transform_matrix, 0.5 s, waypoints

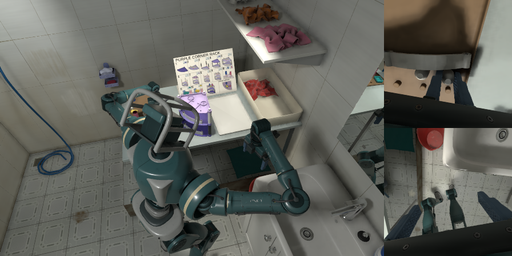R 381 -202 227, 0 0 -100, -18 -98 0, 110. L 350 560 20, 1 0 -100, 87 -49 1, 22. Base. Camera -224 -542 1165, 41 54 -74, 75 -66 -6
right matrix: 0.985 -0.175 -0.001 0.381 -0.175 -0.985 -0.001 -0.202 -0.001 0.002 -1.000 0.227; gripper: 0.110
left matrix: 0.490 0.872 0.010 0.350 0.872 -0.490 -0.002 0.560 0.003 0.010 -1.000 0.020; gripper: 0.022
base: 0.000 0.000 0.000

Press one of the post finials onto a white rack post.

left matrix: 0.347 0.938 0.004 0.408 0.938 -0.347 -0.009 0.482 -0.007 0.007 -1.000 0.174; gripper: 0.000
